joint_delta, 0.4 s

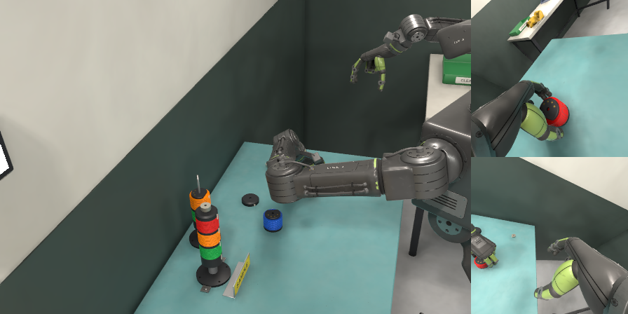R joints 118 61 -94 119 84 -72 65, 464 -192 1116, 1 21 -98, 100 1 1, 83, tips 15 -2 124, 24 95 126, 7 96 125, -10 40 66, -22 39 60. L joints 75 31 -91 82 108 -54 -50, 483 47 835, -4 0 -100, 1 100 0, 73, tips 15 -3 125, 24 -91 126, 6 -91 126, -10 -40 67, -21 -39 60. Torso joints 402. Base. Camera -371 1116 1798, 64 -55 -53, -68 -73 -6

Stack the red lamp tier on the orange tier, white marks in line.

R500500500500500500500501i500500500m500501500r500500500l500500500 L500500500500500500500488t500495500i500506500m500509500r499500499l500500500 B500500500
